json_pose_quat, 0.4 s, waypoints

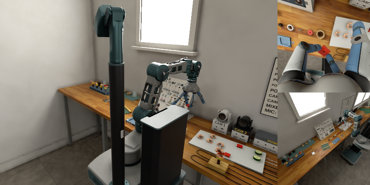R 11 -516 1099, 0 0 -100, -86 51 0, 28, tips 0 -24 157, 112 0 148, 0 23 157, -117 0 145. Base. Camera -510 521 1558, 66 -68 -33, -71 -70 2
{"arm": {"position": [0.011, -0.516, 1.099], "rotation": [0.000, -0.496, 0.869, 0.002], "gripper": 0.028, "thumb": [0.000, -0.024, 0.157], "index": [0.112, 0.000, 0.148], "middle": [0.000, 0.023, 0.157], "ring": [-0.117, 0.000, 0.145]}, "base": [0.000, 0.000, 0.000]}

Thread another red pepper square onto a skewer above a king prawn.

{"arm": {"rotation": [0.000, -0.502, 0.865, 0.000], "gripper": 0.013, "thumb": [0.000, -0.022, 0.156], "index": [0.112, 0.000, 0.147], "middle": [0.000, 0.019, 0.155]}, "base": [0.007, 0.000, 0.000]}
